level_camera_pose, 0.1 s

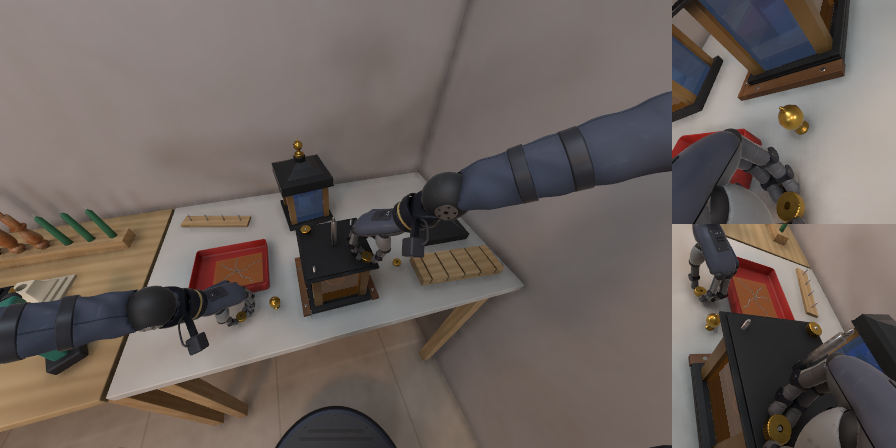R 70 410 313, 0 100 0, -88 0 47, 18, tips 15 30 124, 24 63 125, 7 63 125, -10 43 56, -22 41 51. L -243 575 247, -1 100 0, -63 -1 -77, 18, tips 15 -29 124, 24 -62 125, 6 -63 125, -10 -43 57, -22 -42 51. Base. Head 0 45. Camera 590, 0 70 71, 100 0 0
R517602328500600500412500547018t500500500i500500500m500500500r500500500l500500500 L439644312499600500437499423018t500500500i500500500m500500500r500500500l500500500 B500500500 E500500

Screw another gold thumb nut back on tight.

R517602328500600500420500560003t503513497i499495499m499494498r499499500l501499500 L439644312499600500437499423004t501495499i499505499m500501500r499500499
